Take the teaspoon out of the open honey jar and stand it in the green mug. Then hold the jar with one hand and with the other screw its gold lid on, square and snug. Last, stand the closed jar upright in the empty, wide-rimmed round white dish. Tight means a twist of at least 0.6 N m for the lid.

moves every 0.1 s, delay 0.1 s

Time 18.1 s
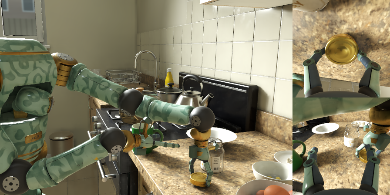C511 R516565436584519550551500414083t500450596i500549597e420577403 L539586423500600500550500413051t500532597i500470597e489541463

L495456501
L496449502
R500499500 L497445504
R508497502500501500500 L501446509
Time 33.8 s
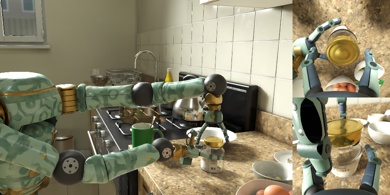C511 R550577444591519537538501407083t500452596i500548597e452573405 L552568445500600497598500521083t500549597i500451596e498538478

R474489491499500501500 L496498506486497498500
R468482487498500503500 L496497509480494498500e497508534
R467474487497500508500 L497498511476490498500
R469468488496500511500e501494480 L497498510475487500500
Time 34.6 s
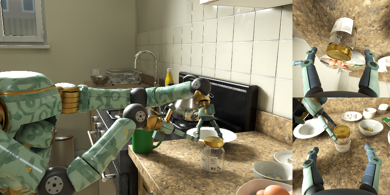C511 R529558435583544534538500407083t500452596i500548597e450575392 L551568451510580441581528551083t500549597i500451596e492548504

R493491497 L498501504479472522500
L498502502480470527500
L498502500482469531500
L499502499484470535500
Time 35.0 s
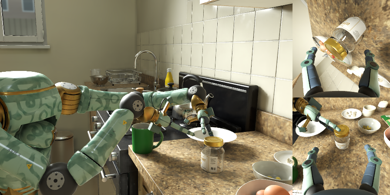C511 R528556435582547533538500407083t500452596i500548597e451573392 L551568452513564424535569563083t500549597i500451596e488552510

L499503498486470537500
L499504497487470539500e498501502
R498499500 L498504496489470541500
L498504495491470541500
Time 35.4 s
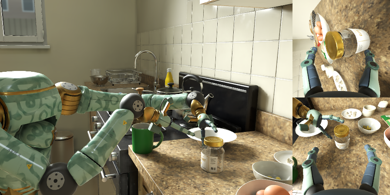C511 R528556435582546533538500407083t500452596i500548597e451574392 L552570451514555418463580548083t500549597i500451596e488553511

L498505494493470541500
L499506494494471541500
L499506494495470539500
L499507494497470537500
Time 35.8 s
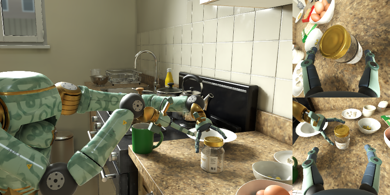C511 R528556435582546533538500407083t500452596i500548597e451574392 L552573448516557419410543512083t500549597i500451596e488553511

L498507494499470533500
L498507493500472528500e502494498
L498506495501479519500e502494498
L498504498501487510500
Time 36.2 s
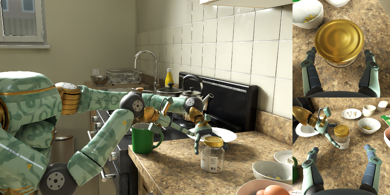C511 R528556435582546533538500407083t500452596i500548597e451574392 L552577446522564426403503475083t500549597i500451596e488550511

L498502499501494504500
hold
hold
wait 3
R500499500 L500498500
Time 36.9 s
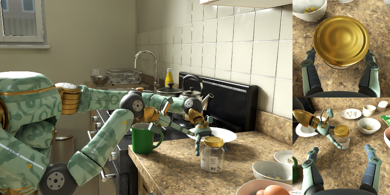C511 R528556435582546533538500407083t500452596i500548597e451574392 L552577446523566428405500470083t500549597i500451596e488550511

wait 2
R498499499
hold
Lt500496500i500507501
Lt500488500i500513501
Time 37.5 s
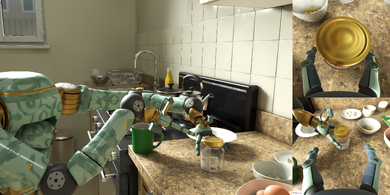C511 R528556435582546533538500407083t500452596i500548597e451573392 L552577446523566428405500470082t500547597i500454597e488550511

Li500512500
Lt500490499i500511499
Lt500493499i500509499
Lt500487502i500525499
Lt500468497i500548484
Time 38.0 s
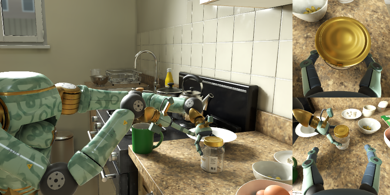C511 R528556435582546533538500407083t500452596i500548597e451573392 L552577446523566428405500470064t500538596i500463596e488550511

Lt500455487i500558465
L498499499t500454485
Lt500452479i500556460
Lt500453480
hold
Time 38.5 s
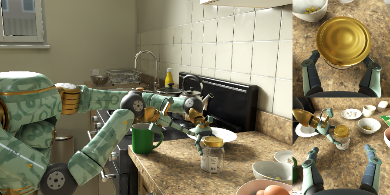C511 R528556435582546533538500407083t500452596i500548597e451573392 L552577446523566428405500470061t500537597i500465597e488550511

hold
L499491503
L500481508
L502470516500499500500
L503465525
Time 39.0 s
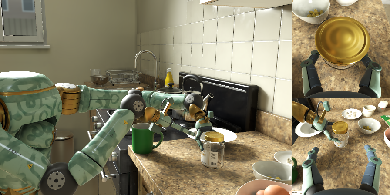C511 R528556435582546533538500407083t500452596i500548597e451573392 L553570450523566428405500469061t500536597i500464597e488548512

L505469535500498500500
L507477542500497500500
L508487547500496500500
L509494549500495500500
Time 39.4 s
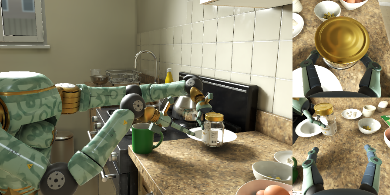C511 R528556435582546533538500407083t500452596i500548597e451573392 L557561467526566429406500465061t500535597i500464597e486544516

L509498549500495500500t500455481i500558459
L508499549500496500500
L507499547500496500500
L507500543500496499500
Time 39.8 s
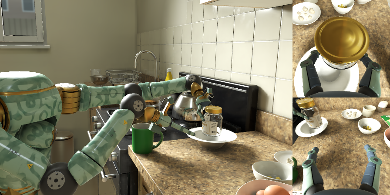C511 R528556435582546533538500407083t500452596i500548597e451573392 L561561489530566431409499459061t500535597i500464596e485543516

L504504531500497499500
L501508518500498500500
L499506508
hold
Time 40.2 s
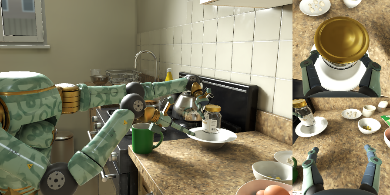C511 R528556435582546533538500407083t500452596i500548597e451573392 L564564499533565432410500456061t500535597i500464596e488542512

hold
hold
hold
hold
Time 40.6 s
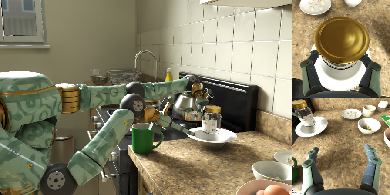C511 R528556435582546533538500407083t500452596i500548597e451573392 L564564499533565432410500456061t500535597i500464596e488542512

L495498498
hold
hold
hold
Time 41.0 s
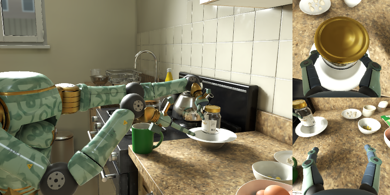C511 R528556435582546533538500407083t500452596i500548597e451573392 L563564499533565432410500456061t500535597i500464596e487543514

L497508498
L497517498
L497522499
L497523500
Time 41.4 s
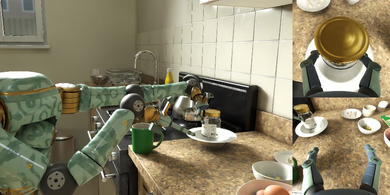C511 R528556435582546533538500407083t500452596i500548597e451573392 L564570498533565432410500456061t500535597i500464596e487546514

L497517499
L497510499
hold
hold
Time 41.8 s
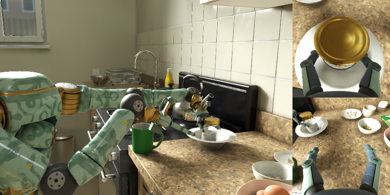C511 R528556435582546533538500407083t500452596i500548597e451573392 L564576498533565432410500456061t500535597i500464596e487548513

hold
L497500499t500464490i500554473
Lt500487500i500530496
Lt500501500i500499500
Lt500503500i500496500
Lt500504500i500494500
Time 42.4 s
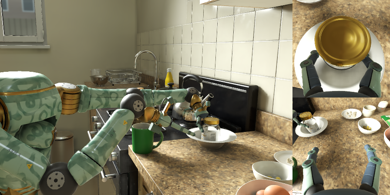C511 R528556435582546533538500407083t500452596i500548597e451573392 L563576499533565432410500456066t500538597i500462596e487548513

Lt500513499i500487500
Lt500511499i500490500
Lt500506500i500495500
L497498499
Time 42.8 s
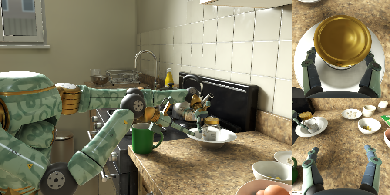C511 R528556435582546533538500407083t500452596i500548597e451573392 L564576499533565432410500456083t500550596i500450596e487548513

hold
L497498499
L495493502
L493486506
L490477512
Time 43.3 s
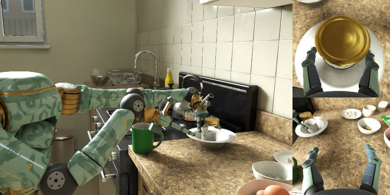C511 R528556435582546533538500407083t500452596i500548597e451573392 L563574500533565432410500456083t500549597i500451597e486547515

L487470515e493484511
L483465516e489484515
L479464515
L477466512
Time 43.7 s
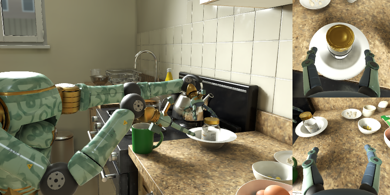C511 R528556435582546533538500407083t500452596i500548597e451574392 L558561506533565432410500456083t500549597i500451597e481541522

L477468509
L481475506
L487483503
L493491501
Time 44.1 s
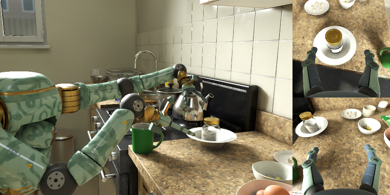C511 R528556435582546533538500407083t500452596i500548597e451573392 L550550510533565432410500456083t500549597i500451597e475539528

L496497500
hold
hold
hold
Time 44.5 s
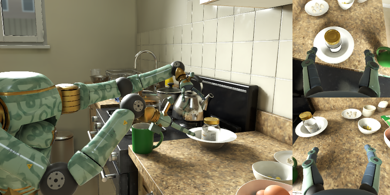C511 R528556435582546533538500407083t500452596i500548597e451573392 L549549511533565432410500456083t500549597i500451597e475539528

hold
L499499499
hold
hold
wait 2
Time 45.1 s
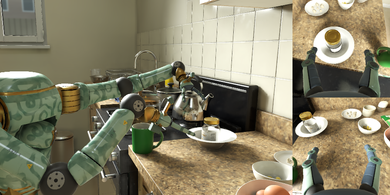C511 R528556435582546533538500407083t500452596i500548597e451573392 L549549510533565432410500456083t500549597i500451597e475539528

hold
hold
hold
hold
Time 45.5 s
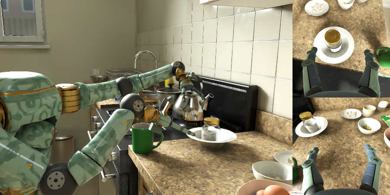C511 R528556435582546533538500407083t500452596i500548597e451573392 L549549510533565432410500456083t500549597i500451597e475539528

hold
hold
hold
hold
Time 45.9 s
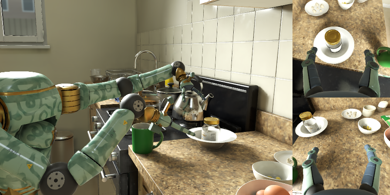C511 R528556435582546533538500407083t500452596i500548597e451573392 L549549511533565432410500456083t500549597i500451597e475539528

done
